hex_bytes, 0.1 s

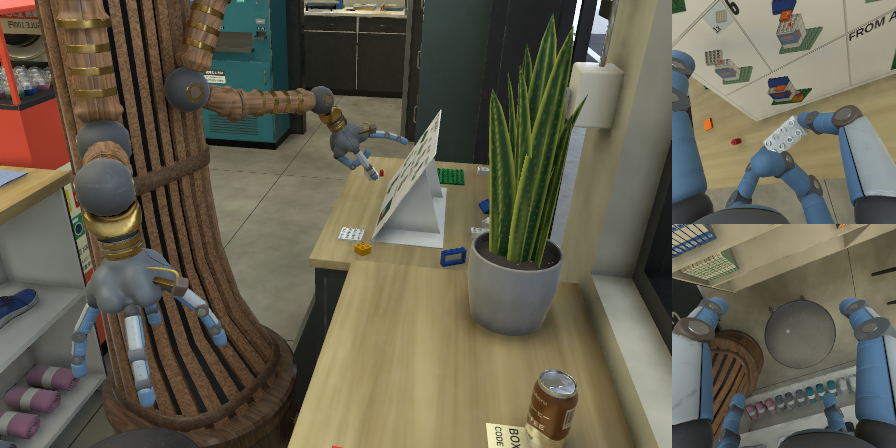R -296 589 711, 10 99 -6, -96 8 -25, 195, tips 0 -110 179, 109 0 179, 0 109 179, -109 0 179. L 112 646 1665, 55 83 12, 21 0 -98, 60, tips 0 40 179, 140 0 161, 0 -40 178, 26 0 113. Base. Camera 1487, 0 45 89, 100 0 0

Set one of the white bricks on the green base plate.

8008008008008008000008008008008008008008008008008008008008CF71480A7CD7E683DC4E800800800800800800800800800800800800800800800
